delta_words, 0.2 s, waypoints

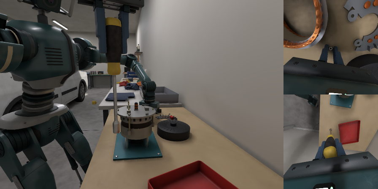R -55 -38 280, 0 100 2, 89 -1 46, 29. L 44 314 781, 0 100 0, 91 0 -42, 17. Base. Camera 327, 0 19 98, 100 0 0

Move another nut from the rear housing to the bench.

R right 0 close 29 L left 1 up 32 near 1 B500500500
